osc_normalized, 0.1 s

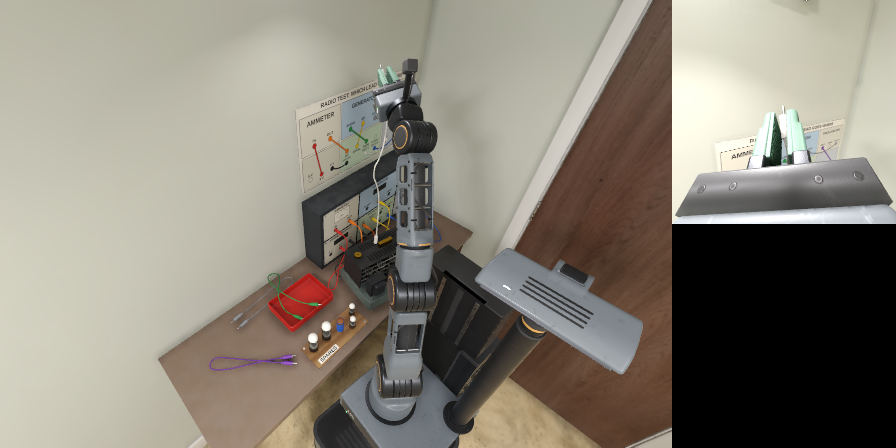R -147 -365 769, -35 -87 34, -87 44 23, 11. Base. Camera 437 188 1039, -46 -57 -68, -79 62 1

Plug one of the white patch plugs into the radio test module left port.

[0.000, 0.000, 0.000, 0.000, 0.000, 0.000, 1.00, 0.000, 0.000, 0.000]
